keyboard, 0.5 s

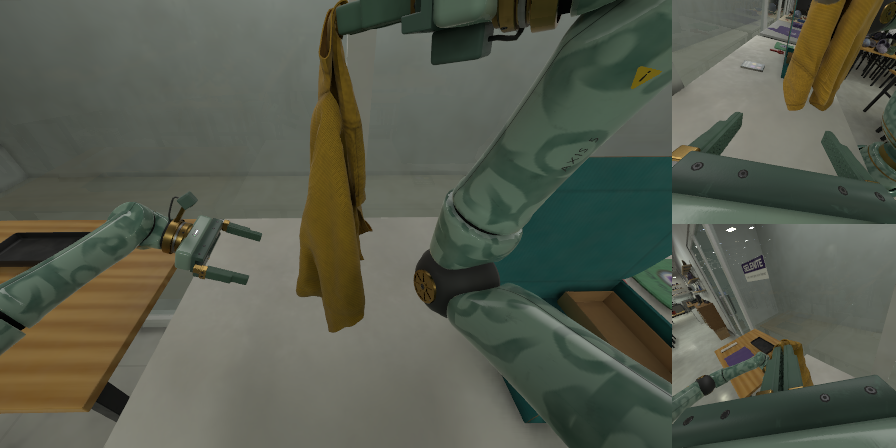R 17 2 299, -77 20 60, 62 1 79, 3. L -180 387 374, 92 39 2, 1 1 -100, 110. Base. Head 0 39. Camera 591, 0 63 78, 100 0 0

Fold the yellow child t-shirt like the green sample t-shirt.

R> a1 r8 s22 i2 q3 j3 x2 L> d16 f8 w3 e10 j1
